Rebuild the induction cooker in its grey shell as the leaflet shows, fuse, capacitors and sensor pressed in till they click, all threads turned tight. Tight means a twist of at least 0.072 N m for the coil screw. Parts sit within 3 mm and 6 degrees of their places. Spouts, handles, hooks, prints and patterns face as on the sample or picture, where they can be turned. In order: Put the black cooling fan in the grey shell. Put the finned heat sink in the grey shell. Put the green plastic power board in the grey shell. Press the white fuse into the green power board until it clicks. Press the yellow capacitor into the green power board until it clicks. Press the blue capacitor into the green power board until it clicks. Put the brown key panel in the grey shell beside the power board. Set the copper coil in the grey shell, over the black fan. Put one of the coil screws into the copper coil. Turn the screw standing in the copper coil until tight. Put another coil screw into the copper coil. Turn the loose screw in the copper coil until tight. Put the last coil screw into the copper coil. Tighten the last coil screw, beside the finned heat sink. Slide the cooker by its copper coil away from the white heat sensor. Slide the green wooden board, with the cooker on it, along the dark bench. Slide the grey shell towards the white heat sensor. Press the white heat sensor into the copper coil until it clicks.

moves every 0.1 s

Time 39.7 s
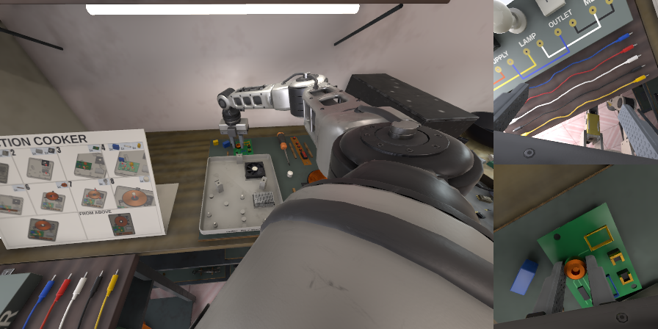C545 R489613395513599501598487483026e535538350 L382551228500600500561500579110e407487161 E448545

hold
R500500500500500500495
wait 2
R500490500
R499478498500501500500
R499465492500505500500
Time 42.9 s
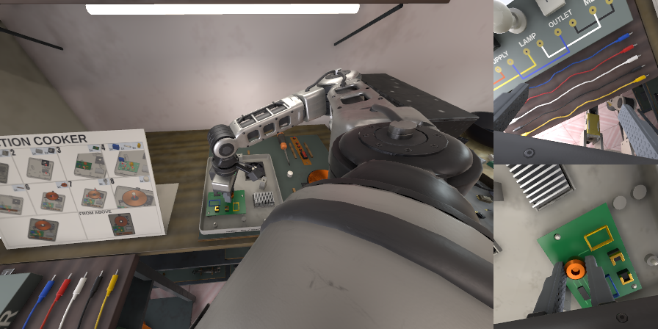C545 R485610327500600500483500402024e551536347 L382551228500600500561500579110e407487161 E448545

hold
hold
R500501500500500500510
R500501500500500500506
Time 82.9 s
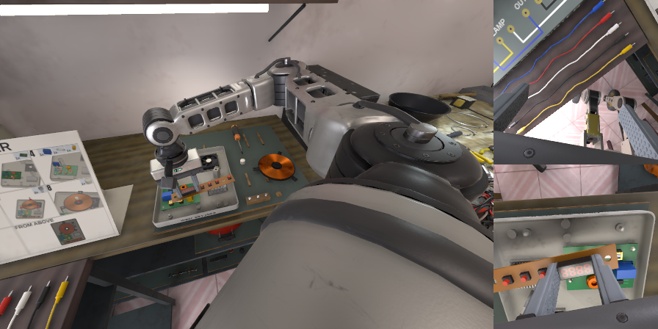C545 R454597320500600500408500461039e521531350 L382551228500600500561500579110e407487161 E448545

R479515468499518501500
R488517482500510500500
R496516494500504500500
R499509500
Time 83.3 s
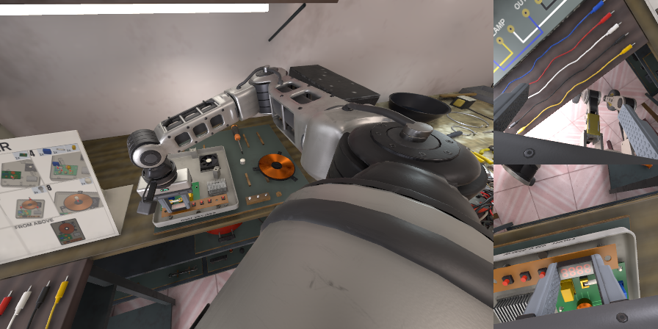C545 R450604313500600500403500474039e512534348 L382551228500600500561500579110e407487161 E448545

hold
R500500500
hold
R501501500
R501506502
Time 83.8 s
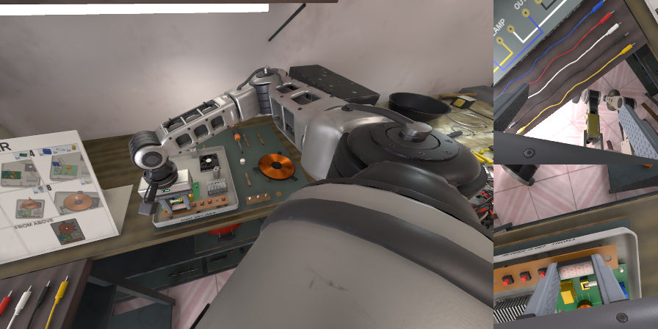C545 R450605313500600500404500474039e512535348 L382551228500600500561500579110e407487161 E448545

R500511503500499500500
R499512502
R500509500
R500507500
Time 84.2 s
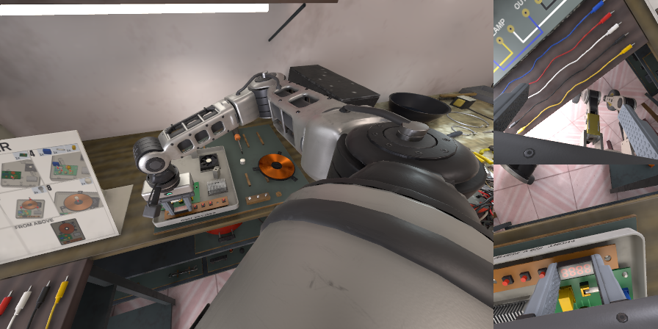C545 R450609314500600500404500473039e511537348 L382551228500600500561500579110e407487161 E448545

R501508500500500500500
hold
R501509500
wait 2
R501503500
R501498500
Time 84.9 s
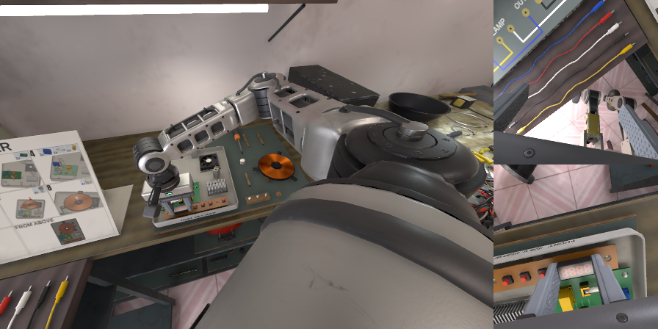C545 R450609314500600500404500473039e511537348 L382551228500600500561500579110e407487161 E448545

R501498499
R501498497
R500502498
R500505499
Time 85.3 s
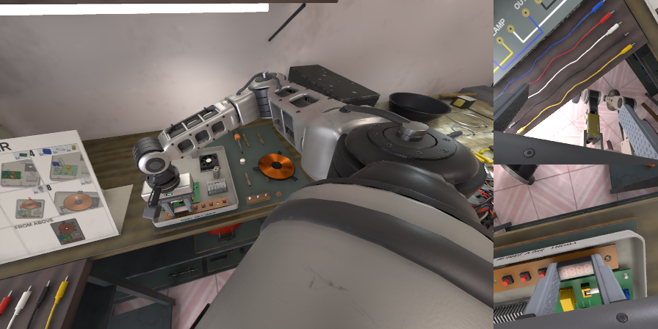C545 R450608313500600500404500473039e511537347 L382551228500600500561500579110e407487161 E448545

R500506500
R500506500
hold
hold
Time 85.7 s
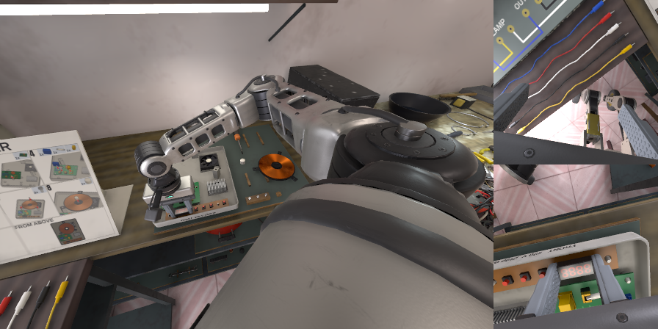C545 R450611313500600500404500473039e511538347 L382551228500600500561500579110e407487161 E448545

R500501500500500500510
R500501500500500500505
R500499500
R500490500
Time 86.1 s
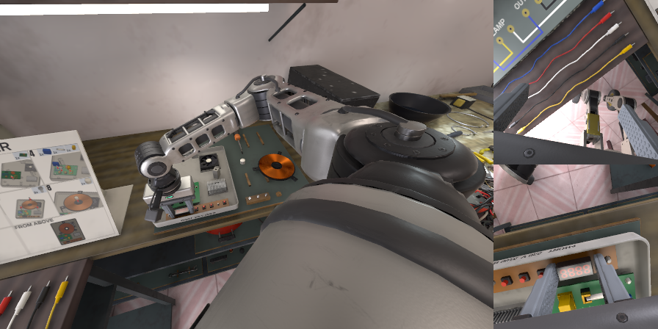C545 R450611313500600500404500473044e511538347 L382551228500600500561500579110e407487161 E448545

R502480501500501500500
R512472506497505499500
R524470511494511499521e533484508
R538481518490517499500e554489508
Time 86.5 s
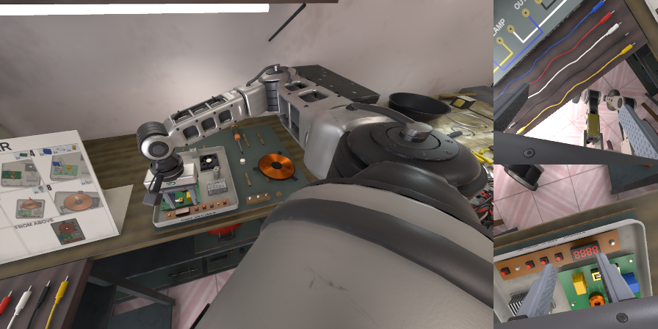C545 R456600316501600496402500481065e519533349 L382551228500600500561500579110e407487161 E448545

R549493523487522499500e568495503
R553499526485525499500
R553500526485525501500
R553500526486525502500
